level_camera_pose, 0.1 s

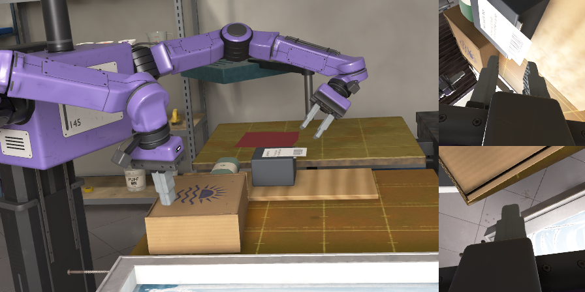R -131 384 1071, 10 98 20, 91 0 -42, 0. L 215 388 1525, -63 65 -43, 76 64 -13, 34. Base. Camera 527, -2 26 96, 100 8 0
R467596518510598520591500458000 L554597631437565457576564487034 B500500500

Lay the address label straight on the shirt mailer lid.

R467596521509598520592500461016 L554600630
